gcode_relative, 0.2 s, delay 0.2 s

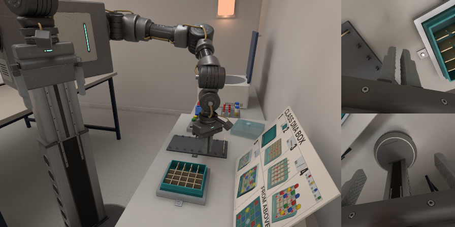R 380 -160 1242, 0 0 -100, -8 -100 0, 110. L 549 269 938, 0 0 -100, -31 -95 0, 10. Base. Camera 895 -341 1391, -60 70 -39, 76 65 -3

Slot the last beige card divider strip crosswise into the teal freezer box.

T2 G91 G1 X2.4 Y40.4 Z-1.0 A0.0 B0.0 C-13.4 S9.8
